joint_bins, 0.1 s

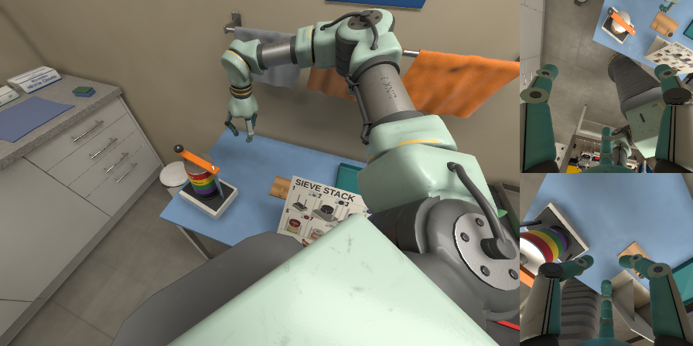R joints 106 39 -118 85 -102 87 -37, 563 -274 1086, 0 0 -100, -61 -79 0, 44, tips 0 -30 147, 26 15 147, -26 15 147. L joints 146 -3 -133 33 -98 163 -133, 478 68 1532, 0 0 -100, 0 -100 0, 142, tips 0 82 147, 71 -41 147, -71 -41 147. Torso joints 503. Base. Head -32 52. Camera 91 -42 1531, 52 -32 -79, -53 -85 0

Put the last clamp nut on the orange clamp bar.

128 137 125 139 124 124 121 79 128 128 128 128 128 128 128 128 128 128 128 128 128 128 128 128 255 128 128 128 128 128 128 128 128 128 128 128 128 128 128 128
